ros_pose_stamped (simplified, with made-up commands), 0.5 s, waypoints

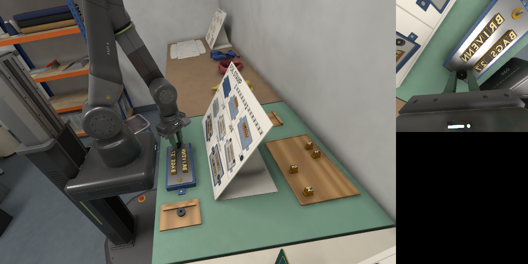R 276 5 43, 0 0 -100, -70 -71 0, 23. Base. Camera 370 -568 541, -1 78 -62, 98 -10 -14
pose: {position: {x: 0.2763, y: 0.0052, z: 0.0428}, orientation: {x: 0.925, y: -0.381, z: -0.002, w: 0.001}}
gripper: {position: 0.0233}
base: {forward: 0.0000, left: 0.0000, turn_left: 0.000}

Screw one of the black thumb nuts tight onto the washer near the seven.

pose: {position: {x: 0.2782, y: 0.0055, z: 0.0430}, orientation: {x: 0.572, y: -0.820, z: -0.001, w: 0.001}}
gripper: {position: 0.0001}
base: {forward: 0.0001, left: 0.0000, turn_left: 0.000}
